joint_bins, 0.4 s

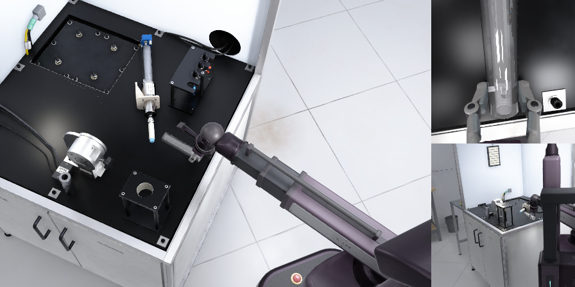R joints -31 73 73 2 -74 -6, 629 356 17, 22 17 -96, 60 -80 0, 34. Torso joints 505. Camera -81 675 1487, 43 -24 -87, -37 -93 7

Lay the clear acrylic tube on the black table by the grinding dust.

128 128 128 128 128 128 196 128
